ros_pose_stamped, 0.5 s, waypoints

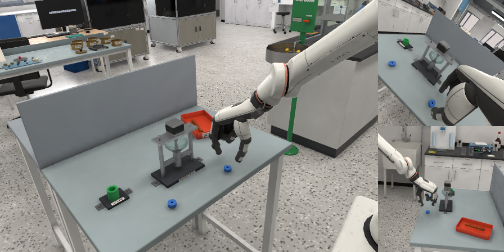R 538 -23 73, 3 3 -100, 100 4 3, 30, tips 22 31 177, 22 102 178, 9 62 106, -14 57 94, -30 55 85. Base. Camera 136 623 574, 58 -67 -47, -77 -63 -5
pose: {position: {x: 0.5377, y: -0.0230, z: 0.0730}, orientation: {x: -0.692, y: -0.721, z: -0.021, w: 0.001}}
gripper: {position: 0.0297}
thumb: {thumb_x: 0.0216, thumb_y: 0.0309, thumb_z: 0.1771}
index: {index_x: 0.0216, index_y: 0.1021, index_z: 0.1782}
middle: {middle_x: 0.0090, middle_y: 0.0616, middle_z: 0.1057}
ring: {ring_x: -0.0139, ring_y: 0.0573, ring_z: 0.0936}
little: {little_x: -0.0303, little_y: 0.0555, little_z: 0.0846}
base: {forward: 0.0000, left: 0.0000, turn_left: 0.000}

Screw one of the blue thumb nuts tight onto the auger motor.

pose: {position: {x: 0.5405, y: -0.0232, z: 0.0510}, orientation: {x: -0.640, y: -0.769, z: -0.001, w: 0.001}}
gripper: {position: 0.0301}
thumb: {thumb_x: 0.0217, thumb_y: 0.0305, thumb_z: 0.1771}
index: {index_x: 0.0215, index_y: 0.1023, index_z: 0.1782}
middle: {middle_x: 0.0088, middle_y: 0.0620, middle_z: 0.1041}
ring: {ring_x: -0.0138, ring_y: 0.0568, ring_z: 0.0935}
little: {little_x: -0.0302, little_y: 0.0545, little_z: 0.0839}
base: {forward: 0.0000, left: -0.0001, turn_left: 0.000}
